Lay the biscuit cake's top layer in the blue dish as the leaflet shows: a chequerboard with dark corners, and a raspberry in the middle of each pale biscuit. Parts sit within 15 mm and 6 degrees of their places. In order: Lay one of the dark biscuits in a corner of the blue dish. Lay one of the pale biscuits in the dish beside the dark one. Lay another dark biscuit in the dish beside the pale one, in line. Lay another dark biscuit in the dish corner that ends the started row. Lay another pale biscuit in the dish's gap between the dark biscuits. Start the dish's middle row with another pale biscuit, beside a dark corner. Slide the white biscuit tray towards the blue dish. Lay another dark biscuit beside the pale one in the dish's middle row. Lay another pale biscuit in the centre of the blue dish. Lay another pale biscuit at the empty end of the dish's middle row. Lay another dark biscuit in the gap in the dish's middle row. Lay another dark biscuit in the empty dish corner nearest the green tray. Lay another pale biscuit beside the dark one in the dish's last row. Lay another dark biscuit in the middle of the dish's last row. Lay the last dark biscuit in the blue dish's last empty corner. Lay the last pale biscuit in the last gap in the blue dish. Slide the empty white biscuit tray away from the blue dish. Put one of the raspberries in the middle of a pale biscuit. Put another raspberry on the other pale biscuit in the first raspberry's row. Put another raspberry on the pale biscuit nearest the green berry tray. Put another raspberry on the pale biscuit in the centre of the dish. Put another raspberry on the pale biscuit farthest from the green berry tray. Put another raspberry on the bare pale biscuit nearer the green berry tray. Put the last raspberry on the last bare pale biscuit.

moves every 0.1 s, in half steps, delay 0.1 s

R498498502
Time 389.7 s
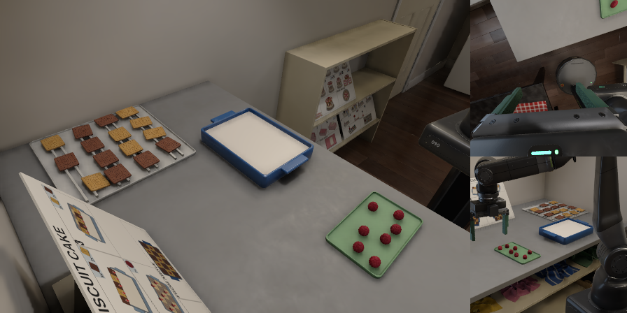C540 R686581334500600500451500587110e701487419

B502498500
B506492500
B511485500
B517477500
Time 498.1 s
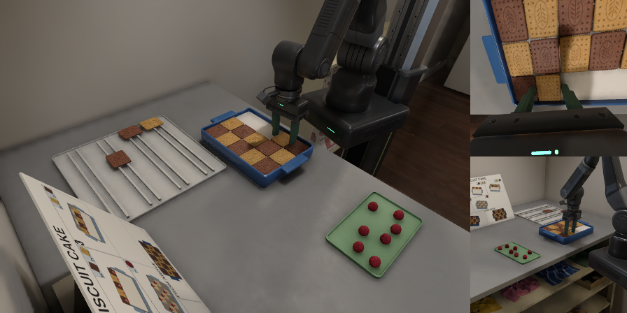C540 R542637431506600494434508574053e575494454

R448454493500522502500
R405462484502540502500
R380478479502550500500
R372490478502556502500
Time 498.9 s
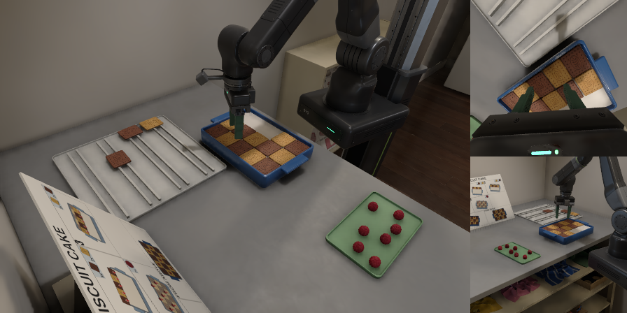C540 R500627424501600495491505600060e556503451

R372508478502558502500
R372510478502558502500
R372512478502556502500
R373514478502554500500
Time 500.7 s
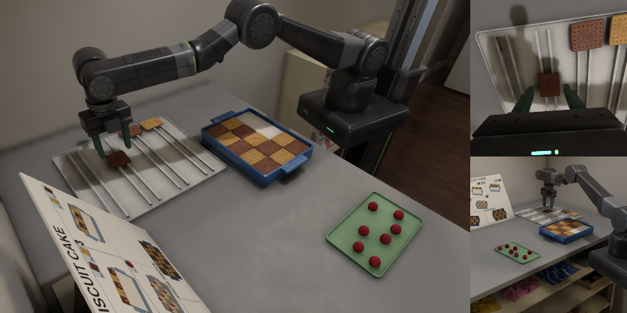C540 R427637411500600500577500564060e514559439

hold
hold
R504514497
R506528497
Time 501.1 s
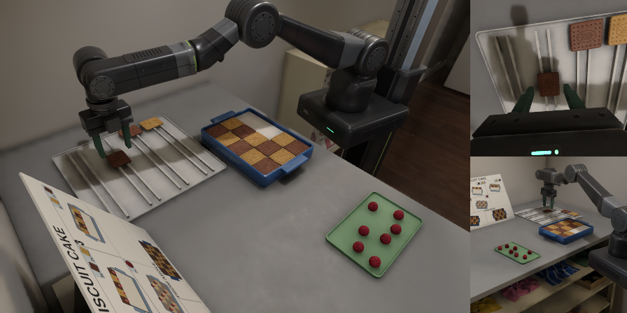C540 R427638411500600500577500564060e514559439

R506530497
R504518499
R502510500
hold
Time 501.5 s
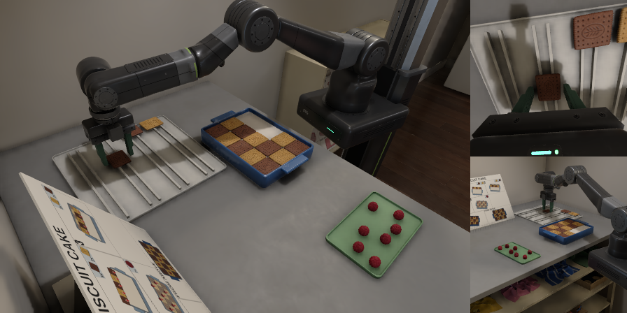C540 R428643410500600500577500564060e513560438

R502500502
R502498502498500500485
hold
hold
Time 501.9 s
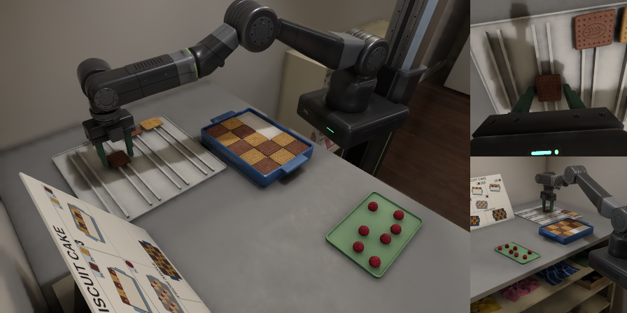C540 R428643410500600500577501564048e513560439

hold
hold
R502498502500500500496
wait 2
R506480501
R517462504500496500500
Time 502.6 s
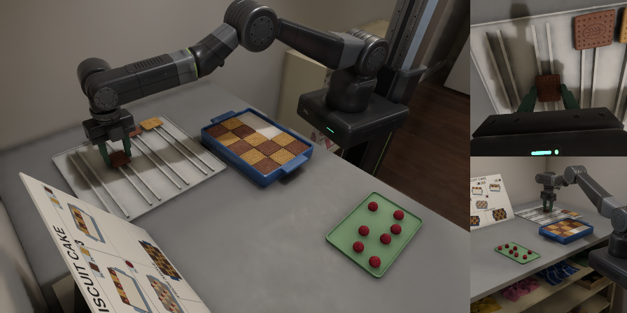C540 R428642410500600500577500564047e514559439

R548450513500480500500
R582450524500462500500
R606456531498450502500
R616468533498446502500
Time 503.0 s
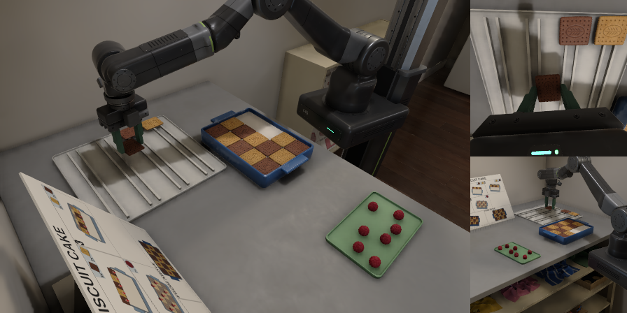C540 R443632415499600499559502581047e524535443

R620480535498442500500
R620484535498440500500
R620488535498442500500
R620492535498442498500
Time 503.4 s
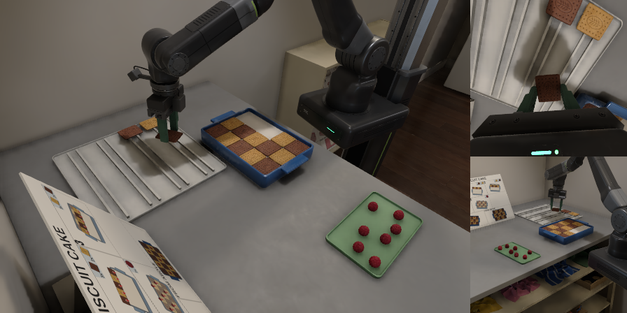C540 R469629422498600496519504598047e540514449

R621496537498442498500
R621498537498442498500
R622498535498444498500
R622500535498446498500
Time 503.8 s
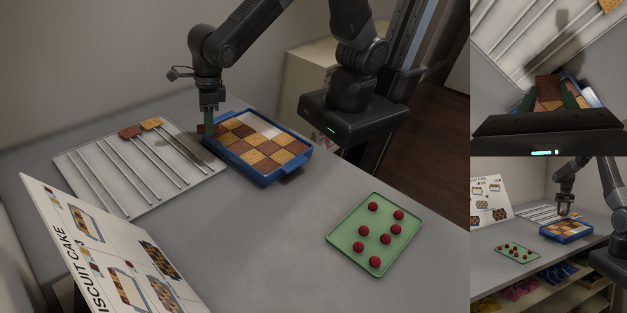C540 R494628430501600494477506597047e554502454

R622504535498448498500
R620506535498450498500
R618510535498454498500
R612512534500462498500
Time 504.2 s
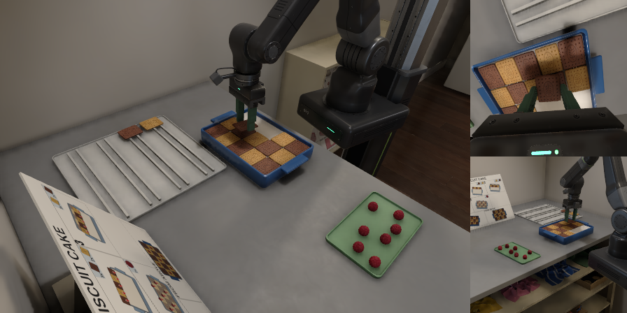C540 R520630437504600493443508582047e567495459

R585510526500476498500
R555508516500488498500
R527506508
hold
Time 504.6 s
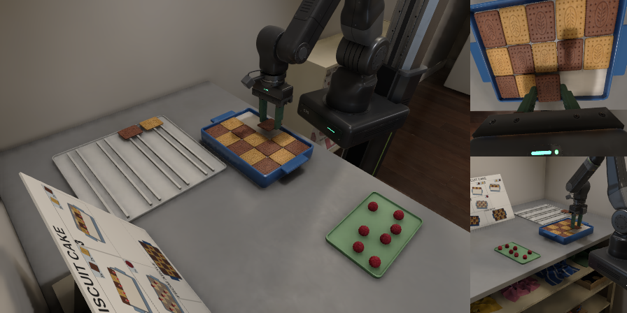C540 R533632441505600493433509574047e573492461

hold
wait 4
R500500500
hold
hold
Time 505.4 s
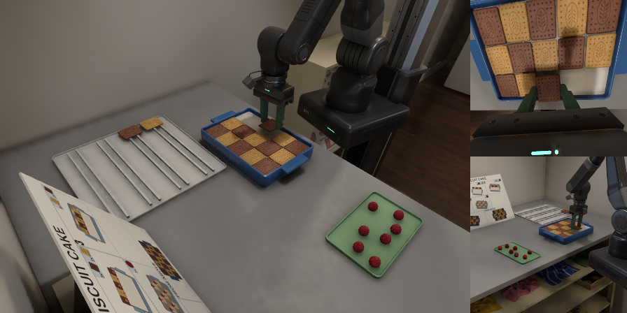C540 R533632441506600493434509574047e572492461

hold
R502512502
R502522500
R502524498
R502518500
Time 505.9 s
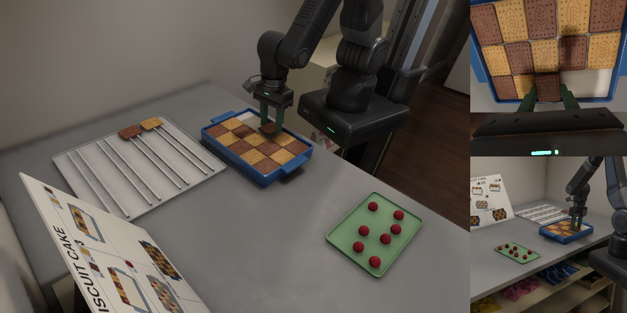C540 R533636441506600493434509574047e570494458

R502510502
hold
hold
R500500500500500500510
R500500500500500500506
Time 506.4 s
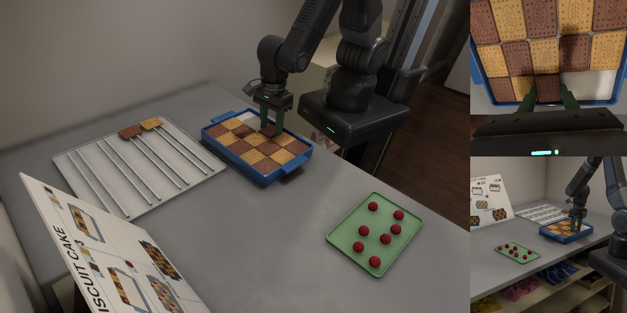C540 R533637441506600494434509574047e568495457

hold
hold
hold
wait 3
R500480502
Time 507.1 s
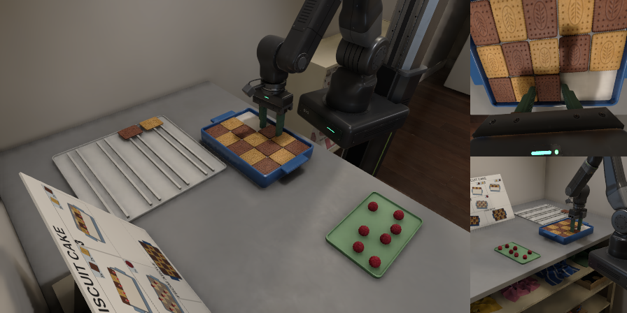C540 R533637441506600493434509574053e568495457

R490462501500498500507
R454460503
R413468503500500502500
R387480502502500502500
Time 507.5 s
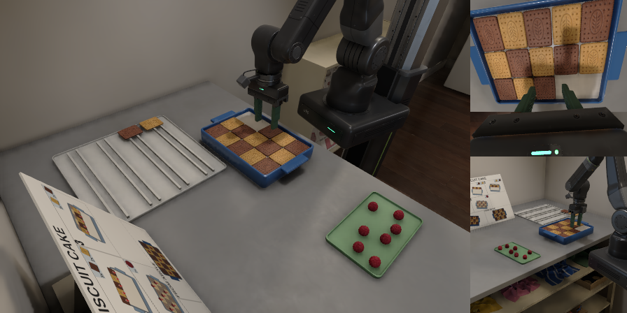C540 R527630441506600493433509574053e571493461

R381490503
R381496503503498504500
R381500503503498504500
R381502503503500504500
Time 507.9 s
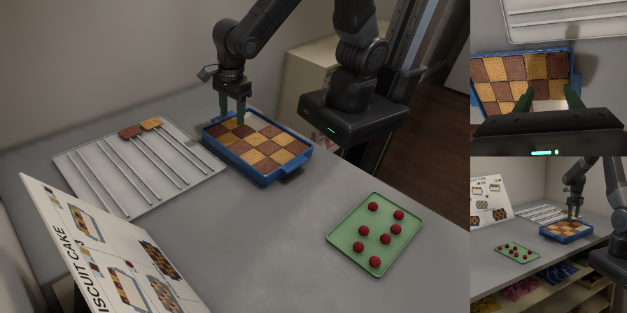C540 R498628441504600495432506573060e555500460

R381504503503500504500
R381506501503498504500
R383508501503498504500
R383510503503500504500
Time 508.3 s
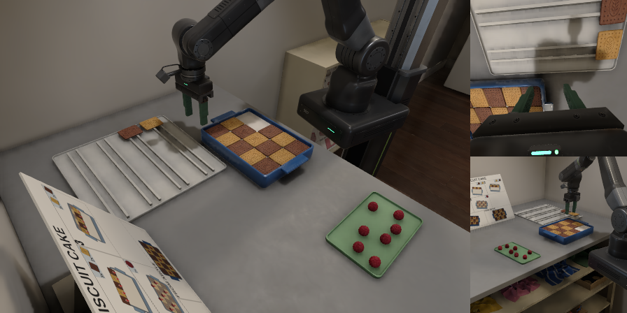C540 R472630442503600497432504573060e539511458

R383510503503500504500
R381512503503500504500
R383514503
R387518502503498504500
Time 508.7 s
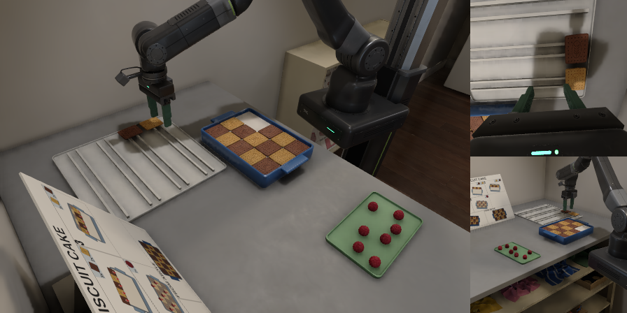C540 R446633442502600499432502573060e524527456

R395520501
R421516501
R452510501
R480504499
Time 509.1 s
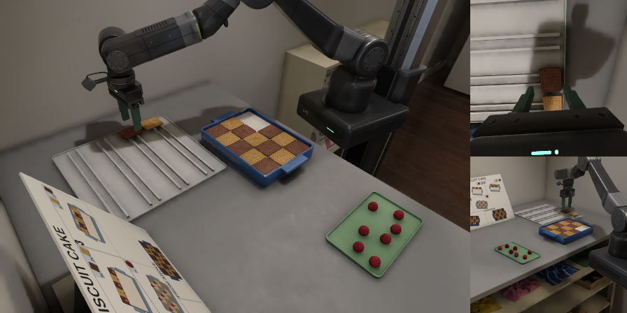C540 R428636443501600500431500572060e513543456

hold
hold
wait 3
R502496498
hold
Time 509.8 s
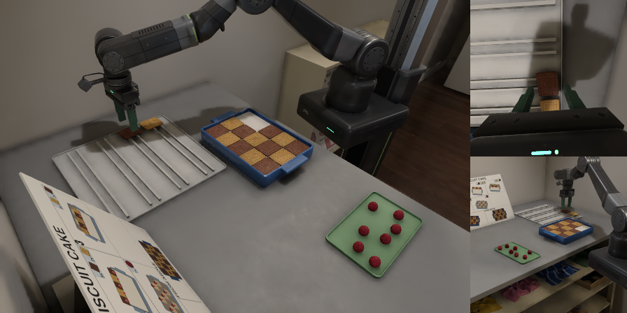C540 R427637442500600500431500572060e513544456

hold
hold
R504514499
R506528499
R506530499
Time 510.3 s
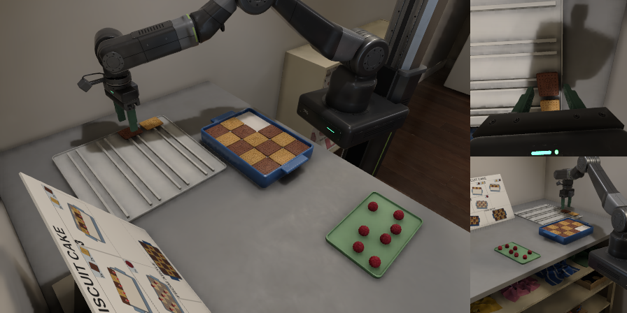C540 R428639442500600500431500572060e512545455

R504520499
R502512500
hold
R502500502
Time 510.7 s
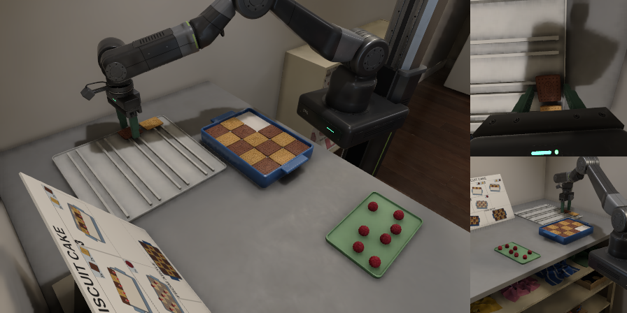C540 R428643442500600500431500572060e512547455

R504498501500502500485
hold
R502498500
hold
